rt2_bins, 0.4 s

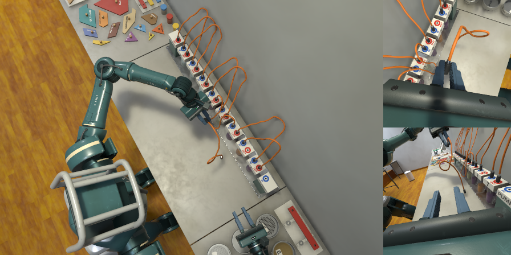R 448 -244 223, 7 99 -15, 100 -7 0, 30. L 506 141 287, 26 -53 -81, -96 -22 -17, 12. Base. Camera 235 -139 1429, 17 23 -96, 88 -48 4

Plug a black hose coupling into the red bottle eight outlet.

0 128 128 128 128 128 128 186 111 94 197 68 135 145 254 128 128 128
